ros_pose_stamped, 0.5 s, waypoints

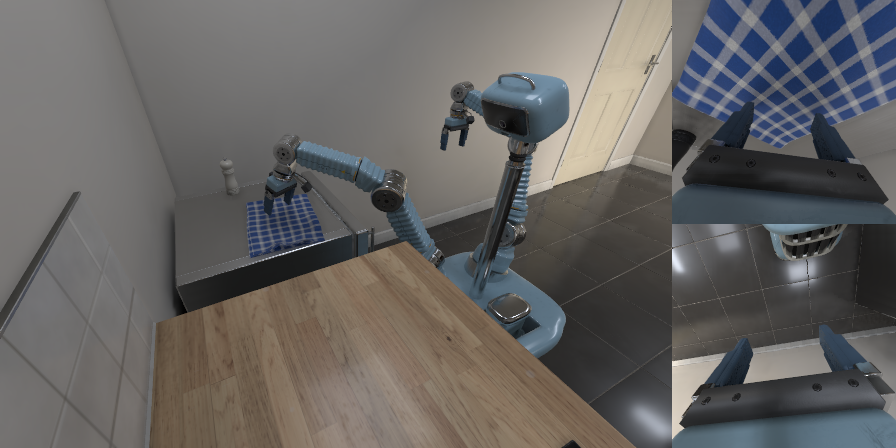R 425 -202 931, 0 0 -100, 0 100 0, 94. L 332 631 896, 29 20 -94, -48 88 4, 80. Camera -575 806 1405, 77 -33 -55, -41 -91 -4
right_pose: {position: {x: 0.4246, y: -0.2018, z: 0.9311}, orientation: {x: -0.001, y: -1.000, z: 0.000, w: 0.001}}
right_gripper: {position: 0.0940}
left_pose: {position: {x: 0.3317, y: 0.6313, z: 0.8963}, orientation: {x: -0.241, y: 0.955, z: 0.061, w: 0.165}}
left_gripper: {position: 0.0805}

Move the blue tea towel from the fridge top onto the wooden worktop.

right_pose: {position: {x: 0.4247, y: -0.2018, z: 0.9309}, orientation: {x: -0.001, y: -1.000, z: 0.000, w: 0.001}}
left_pose: {position: {x: 0.3716, y: 0.6222, z: 0.9079}, orientation: {x: -0.433, y: 0.872, z: 0.127, w: 0.187}}
left_gripper: {position: 0.0745}
